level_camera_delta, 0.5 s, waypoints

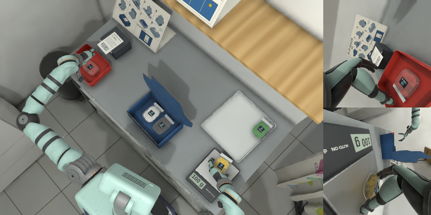R 215 1463 196, 38 81 45, -73 -4 69, 80, tips 12 -7 104, 18 86 105, 3 86 105. L -409 1389 716, -25 93 28, -69 3 -72, 76, tips 13 5 104, 18 -83 105, 3 -84 105. Base. Camera 1511, -3 95 32, 100 3 0

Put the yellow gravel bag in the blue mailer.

R500498500479500517498t500501500i500499500m501499500 L500500500500500500501t500500500i500500500m500500500 B500500500
